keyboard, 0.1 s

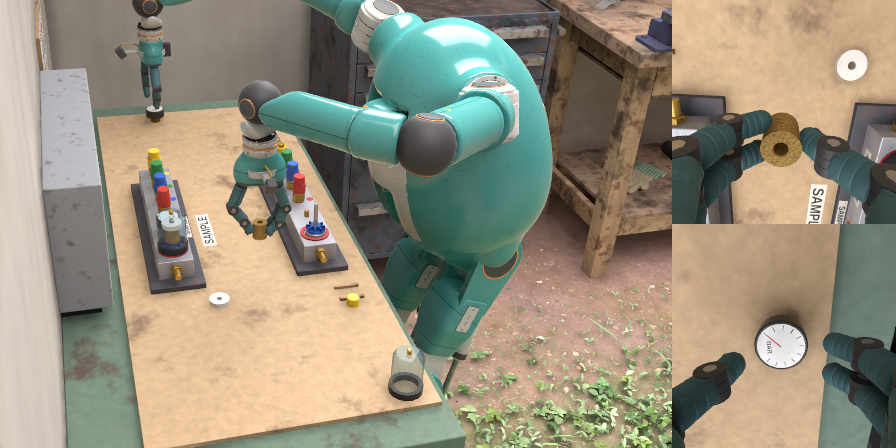R -405 899 2048, 0 100 0, -33 0 94, 53, tips 0 -35 146, 12 34 147, -12 34 147. L -98 836 1363, -1 100 -1, -96 -1 -28, 18, tips 0 18 145, 12 -16 146, -12 -17 146. Base. Camera 973, 2 52 85, 100 -5 0

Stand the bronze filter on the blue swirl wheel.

L> d17 r8 w17 x15
